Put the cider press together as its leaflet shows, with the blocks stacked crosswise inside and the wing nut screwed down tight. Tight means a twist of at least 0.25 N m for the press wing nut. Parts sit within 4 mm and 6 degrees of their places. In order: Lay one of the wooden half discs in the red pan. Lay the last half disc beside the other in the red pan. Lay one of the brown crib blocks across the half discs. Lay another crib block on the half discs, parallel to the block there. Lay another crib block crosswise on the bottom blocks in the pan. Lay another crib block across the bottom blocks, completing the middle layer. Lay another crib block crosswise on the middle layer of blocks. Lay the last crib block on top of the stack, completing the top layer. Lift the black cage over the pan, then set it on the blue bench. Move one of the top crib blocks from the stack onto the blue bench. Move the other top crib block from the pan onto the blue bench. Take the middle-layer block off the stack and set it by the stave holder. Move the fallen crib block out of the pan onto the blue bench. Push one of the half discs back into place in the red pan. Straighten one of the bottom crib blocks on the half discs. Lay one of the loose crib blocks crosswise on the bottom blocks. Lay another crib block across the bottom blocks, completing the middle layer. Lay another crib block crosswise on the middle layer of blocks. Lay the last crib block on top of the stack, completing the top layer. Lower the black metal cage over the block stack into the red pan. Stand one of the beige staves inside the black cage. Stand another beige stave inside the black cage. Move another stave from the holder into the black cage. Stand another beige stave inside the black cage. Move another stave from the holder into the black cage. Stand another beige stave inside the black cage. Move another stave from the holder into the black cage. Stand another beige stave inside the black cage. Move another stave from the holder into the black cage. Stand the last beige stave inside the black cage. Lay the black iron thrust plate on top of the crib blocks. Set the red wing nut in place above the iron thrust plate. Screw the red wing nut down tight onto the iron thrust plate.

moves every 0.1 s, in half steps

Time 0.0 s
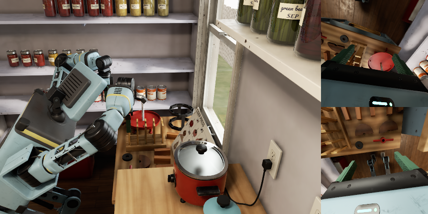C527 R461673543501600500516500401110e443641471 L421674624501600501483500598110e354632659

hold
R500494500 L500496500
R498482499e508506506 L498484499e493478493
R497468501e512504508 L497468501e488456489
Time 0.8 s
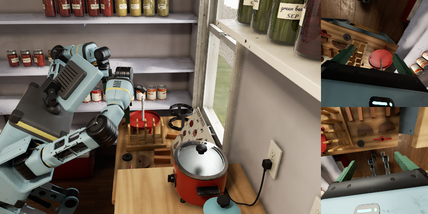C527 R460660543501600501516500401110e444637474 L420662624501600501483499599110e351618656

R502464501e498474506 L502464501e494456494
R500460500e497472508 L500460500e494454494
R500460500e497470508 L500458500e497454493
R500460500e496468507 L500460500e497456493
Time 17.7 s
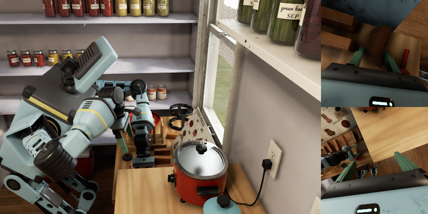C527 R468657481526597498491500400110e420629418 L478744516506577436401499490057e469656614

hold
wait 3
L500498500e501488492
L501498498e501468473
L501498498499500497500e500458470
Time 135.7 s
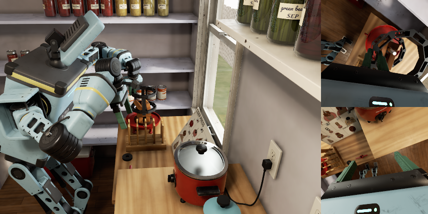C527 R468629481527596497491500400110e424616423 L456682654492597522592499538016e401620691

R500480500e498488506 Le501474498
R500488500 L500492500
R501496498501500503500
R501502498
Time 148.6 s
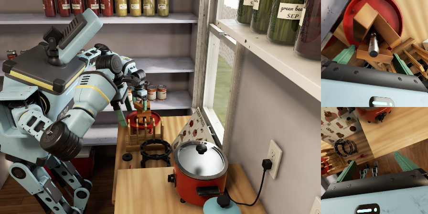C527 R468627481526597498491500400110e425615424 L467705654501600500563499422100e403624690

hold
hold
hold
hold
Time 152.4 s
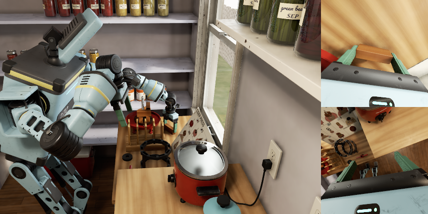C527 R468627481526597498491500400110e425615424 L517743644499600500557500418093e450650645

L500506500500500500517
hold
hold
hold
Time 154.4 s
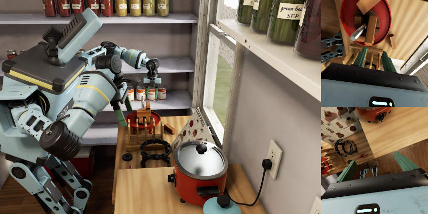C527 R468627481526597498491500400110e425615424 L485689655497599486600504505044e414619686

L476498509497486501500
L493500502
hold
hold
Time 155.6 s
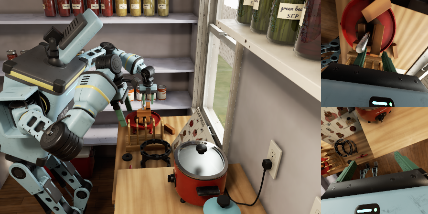C527 R468627481526597498491500400110e425615424 L481701656499600499600501507044e414620686

L500520500
L500510500
hold
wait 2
L500500500500500500470
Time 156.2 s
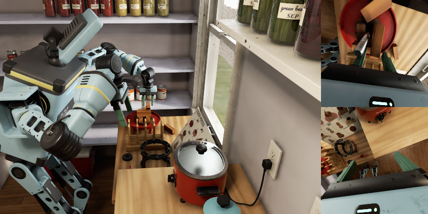C527 R468627481526597498491500400110e425615424 L481703656499600499600501507044e415621686

hold
hold
hold
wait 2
L500496500
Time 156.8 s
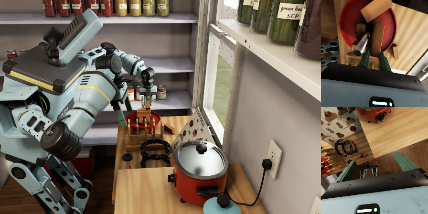C527 R468627481526597498491500400110e425615424 L481703656499600499600501507025e415621686

L506474502502502501500
L514456503506504502500
L533484507515512501500
L550528513525518500500
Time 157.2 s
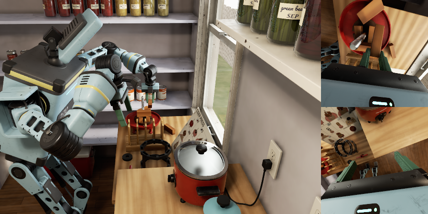C527 R468627481526597498491500400110e425615424 L486699657498600507600501501025e417619684

L562554517532520500500
L567558519532522499500
L566558519531522496500e566528449
L566558519532522494500
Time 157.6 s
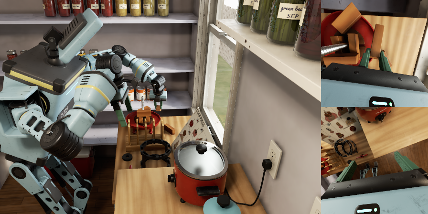C527 R469627481526597498491500400110e425615424 L498710660502596527599502488025e433622674

L568558517532522492500
L568560517532524492500
L571558516530524492500e546554442
L570558518529522489500e538562439
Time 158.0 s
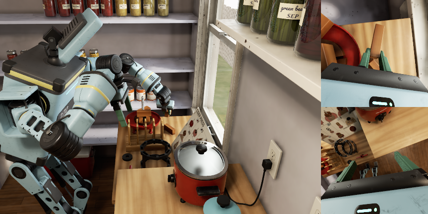C527 R469627481526597498491500400110e425615424 L515725663514587548595501469025e445632660

L566558517530522487500e536562434
L563554514528522486500e531560430
L542558508520514492500e519564439
L521550505
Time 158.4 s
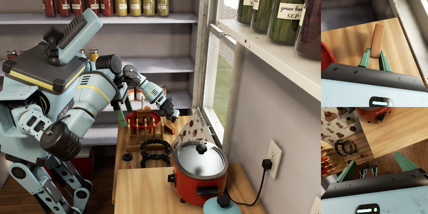C527 R469627481526597498491500400110e425615424 L526737665526576559591501458025e451645646

L507536505
L501520503
hold
L500504500
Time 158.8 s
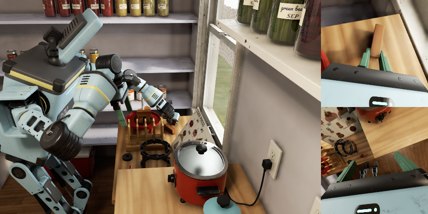C527 R468627481526597498491500400110e425615424 L526741665527576559591500458025e451651642

L502504501
L500506500
L500508500
L500508500
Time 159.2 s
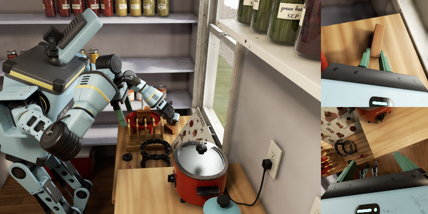C527 R468627481526597498491500400110e425615424 L526742666527576559591501458025e451652641

L498506499500502500500
hold
hold
L500504500497500501519
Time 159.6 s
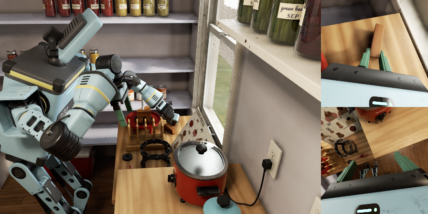C527 R468627481526597498491500400110e425615424 L526743665527576559590501457025e451652641

hold
hold
hold
L500492500
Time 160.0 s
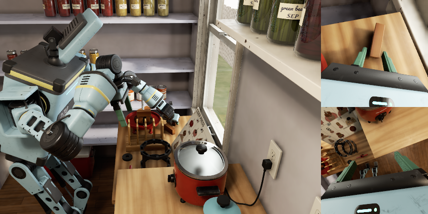C527 R469627481526597498491500400110e425615424 L526743665527576559590501457044e451653641

L500466500
L498438499
L487420489497506503500
L474414476494516504500e470426581
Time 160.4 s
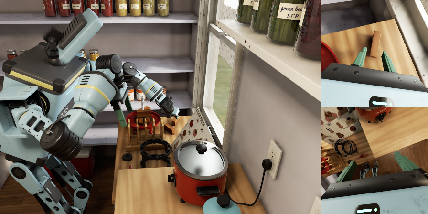C527 R469627481526597498491500400110e425615424 L525732664528577558590501456044e450642649

L468410465490522505500
L461410459489526507500
L451416458488530509500
L439424457488532509503
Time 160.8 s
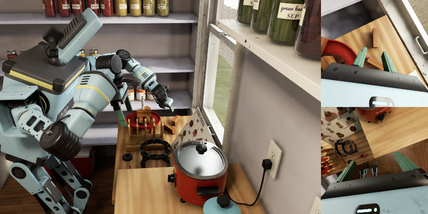C527 R469627481526597498491500400110e425615424 L517712657535582546580500439044e440627666

L421442460488532511500
L407460463488532511500e426472561
L396480470490532511500
L393494473492530512503
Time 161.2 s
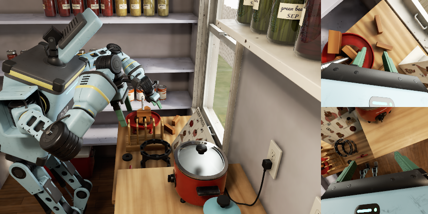C527 R468627481526597498491500400110e425615424 L495702649538588529561500421050e424621680

L390504474491530514500
L388504474492530512500
L388504476494528513500
L390504481494528513500
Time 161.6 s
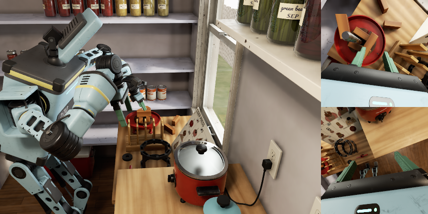C527 R468627481526597498491500400110e425615424 L471702644535592517543500410050e406624689

L400504490493534514500
L420504504494538517504
L476504527495534515500
L529502544495528513500
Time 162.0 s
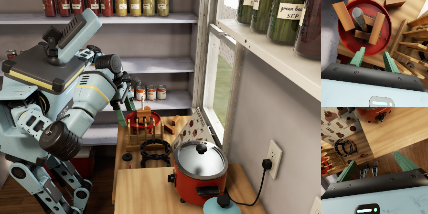C527 R468627481526597498491500400110e425615424 L460702647528596505519500402054e389627693

L544500539497518508500
L528500523499510504500
L509500510
hold
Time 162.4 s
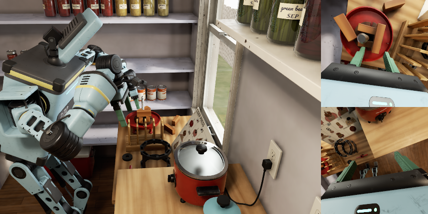C527 R468627481526597498491500400110e425615424 L465702652525597503512500401054e391626693

hold
hold
L506522496503500499500
L509544493503502497500
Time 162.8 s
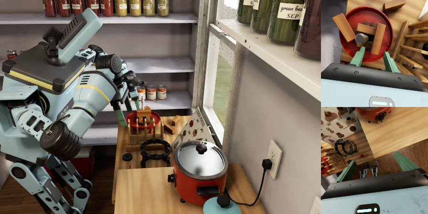C527 R468627481526597498491500400110e425615424 L466706651525597504512501401054e392626693

L508550494
L504544499
L501532503
L499520502
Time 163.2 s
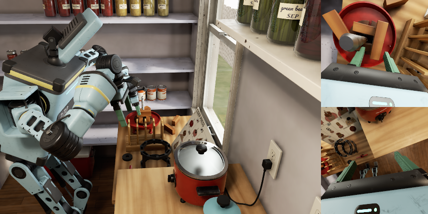C527 R469627481526597498491500400110e425615424 L466714651526596504511501401054e397627692

hold
hold
L500500500
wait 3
L500500500502498501460
hold
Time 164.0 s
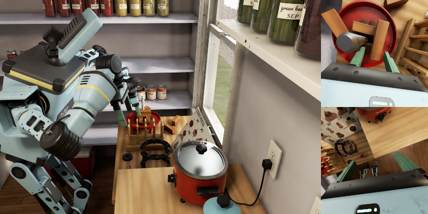C527 R468627481526597498491500400110e425615424 L466715651526596504512501401048e398627692

L501500498500500500500
hold
hold
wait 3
L500496500
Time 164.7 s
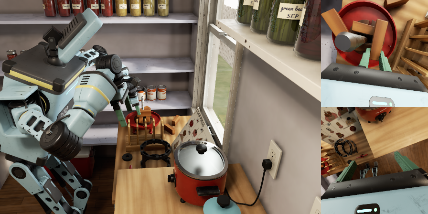C527 R468627481526597498491500400110e425615424 L466715650526596504512501401025e398627692

L499470497
L497442490500502500500
L489430464500510500500
L479434438500518500500
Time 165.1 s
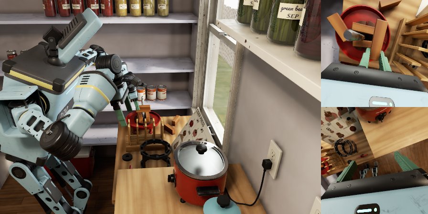C527 R468627481526597498491500400110e425615424 L465703645526596503507501400025e394626692

L471446424499524502500
L463464424499528502500
L455508446499528502500
L448554473500528500500
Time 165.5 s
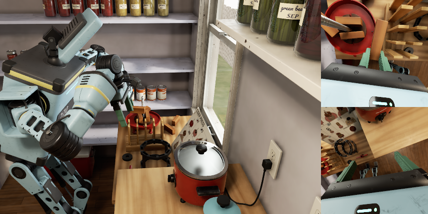C527 R469627481526597498491500400110e425615424 L456700632525597498487502401025e396626692

L448582497498526499500
L452590509500524500500
L456592516499522502500
L456592516499522502500
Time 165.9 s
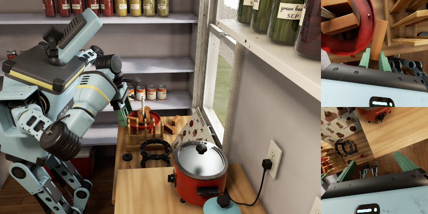C527 R468627481526597498491500400110e425615424 L446719634524597493469500405025e392628693

L456592516500522500500
L459590513502520501500
L474576508502512501500
L490558505e524526491
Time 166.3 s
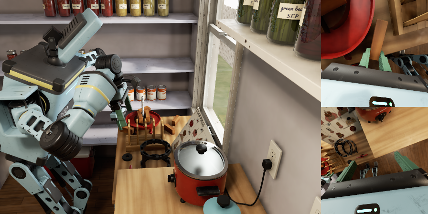C527 R468627481526597498491500400110e425615424 L439737636523597490458501409025e396632692

L497536501e515520495
L497518501e510508497
L502504501
L500502500
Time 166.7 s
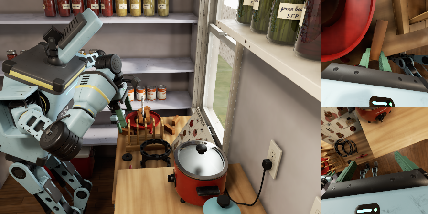C527 R468627481526597498491500400110e425615424 L439741636523597490458501409025e399634691

L500504500
L500508500
L500508500
L500510500
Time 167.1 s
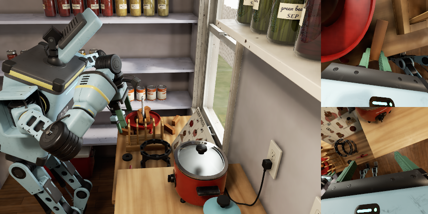C527 R468627481526597498491500400110e425615424 L439742636523597490458500409025e399634691

hold
hold
L500506500
L500502500500502500519
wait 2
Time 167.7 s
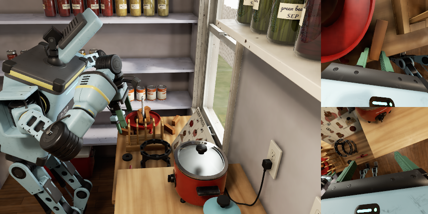C527 R469627481526597498491500400110e425615424 L439742636523597489458500409040e399635691

hold
L500494500
L500468500
L501440503
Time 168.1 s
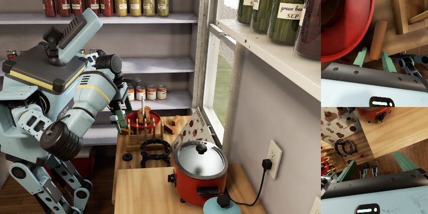C527 R469627481526597498491500400110e425615424 L439739636523597490458501409044e397633691

L512424515498504495500
L525424532493508489500
L540426550489512483500
L548432563488514481511
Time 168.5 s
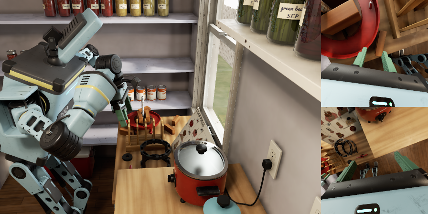C527 R468627481526597498491500400110e425615424 L444723642529594484453500412044e382626694

L550448568488514479500
L552462569488514479519
L552476571490514482500
L548486568491514484500
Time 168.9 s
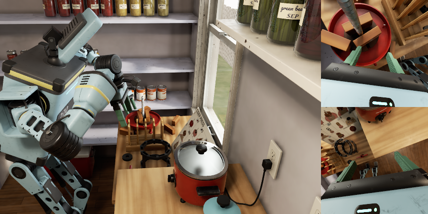C527 R468627481526597498491500400110e425615424 L455714657539588473444499417072e373621694

L547494565491512484517
L547496565489512483500e510524501
L548496568486514485523
L550496570486514485500
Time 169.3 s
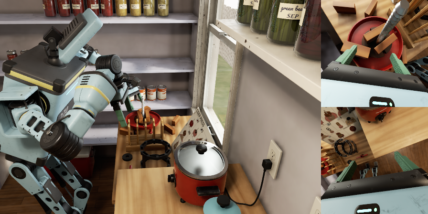C527 R468627481526597498491500400110e425615424 L465714672545580461436498423103e376625694

L553496572487514483500
L542496555490510486500
L526496530494506492500
L509498512
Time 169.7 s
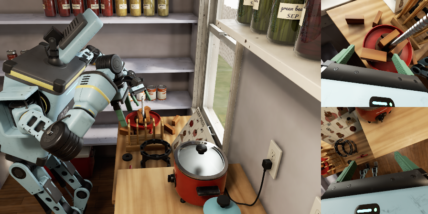C527 R469627481526597498491500400110e425615424 L474713683548573451430498428109e386628694

hold
L499500502
hold
L500500500
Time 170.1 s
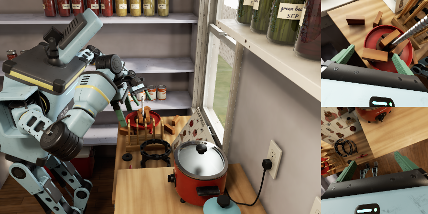C527 R468627481526597498491500400110e425615424 L474713683548573451430498428109e386628693

hold
hold
L496514499497500501500
L491536495495498502500
L493550495497498503500
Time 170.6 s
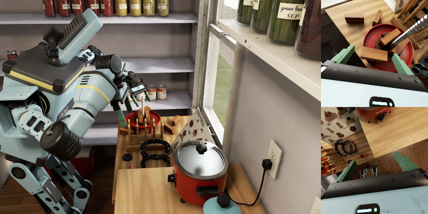C527 R468627481526597498491500400110e425615424 L473716683548572450431496428109e388628693

L496550499
L498540499
L498526499
L500514500
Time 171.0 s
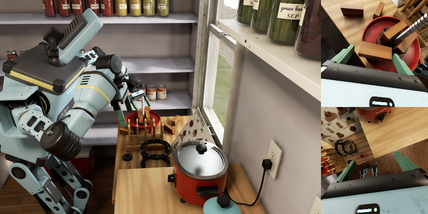C527 R469627481526597498491500400110e425615424 L472725682547572450431495428109e394630692

hold
hold
hold
hold
L500500500500500500472
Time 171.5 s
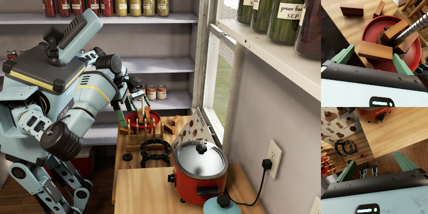C527 R468627481526597498491500400110e425615424 L473725682547572450431495428109e395630692

hold
hold
hold
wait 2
L500496500
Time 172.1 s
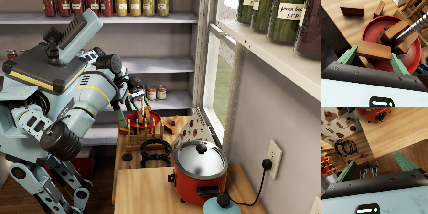C527 R468627481526597498491500400110e425615424 L473725682547572450431495428093e395630692

L503470497
L506442494499502502500
L514444484504512506500
L523460476511524510500
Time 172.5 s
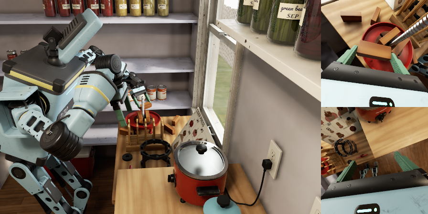C527 R468627481526597498491500400110e425615424 L474717681544574449429495430093e390629693

L533470471514530513500
L535474472516530514500
L536476470519530513500
L536478470519530511500
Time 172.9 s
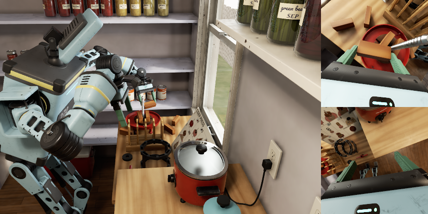C527 R469627481526597498491500400110e425615424 L481711675526584452415495447093e399628691

L538480471519530511500
L538480471520530509500
L540482471521530507500
L540486471521530507500
